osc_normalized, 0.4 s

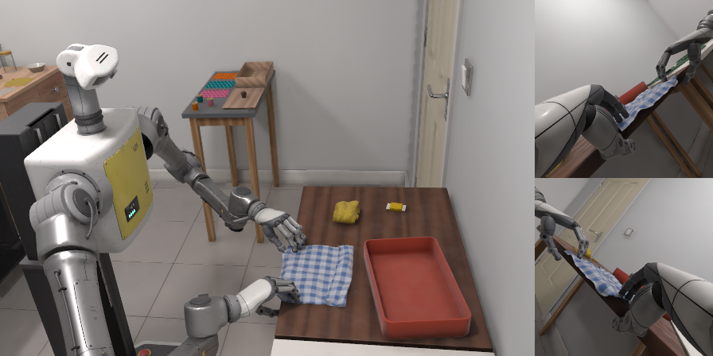R 493 -69 774, 54 40 -74, 60 44 67, 42, tips 14 22 134, 25 79 135, 7 80 135, -11 80 132. L 487 156 775, 54 -40 -74, -60 44 -67, 41, tips 14 -22 134, 25 -80 136, 6 -79 135, -11 -80 131. Base. Camera 670 -1062 1681, -17 86 -47, 99 15 -8

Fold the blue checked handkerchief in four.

[-0.093, -0.010, -0.009, 0.028, -0.048, 0.000, 0.21, 0.000, 0.000, 0.000, 0.000, 0.000, 0.000, 0.000, 0.000, 0.000, 0.000, 0.000, 0.000, -0.057, 0.005, -0.008, -0.028, -0.056, -0.002, 0.20, 0.000, 0.000, 0.000, 0.000, 0.000, 0.000, 0.000, 0.000, 0.000, 0.000, 0.000, 0.000, 0.000, 0.000, 0.000]
